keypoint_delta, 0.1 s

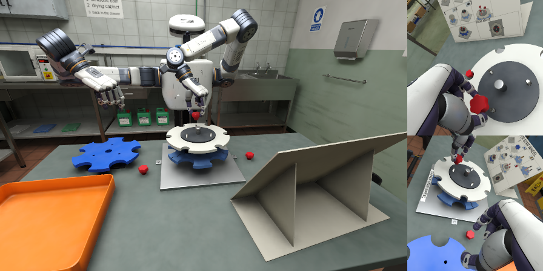R -313 195 618, 3 98 17, 98 0 -18, 27, tips 15 18 124, 15 76 125, 6 43 74, -10 41 66, -21 39 59. L -23 240 704, 0 100 0, -89 0 45, 16, tips 14 -25 125, 15 -68 126, 6 -45 62, -10 -43 56, -22 -42 51. Base. Camera 420, 1 44 90, 100 -3 0

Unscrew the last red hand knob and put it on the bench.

R500500500505499500496499502t500500500i500499500m500500500r500500500l500500500 L506499498514499493487499505t502481495i503517495m500500500r500501500l500500500 B500500500
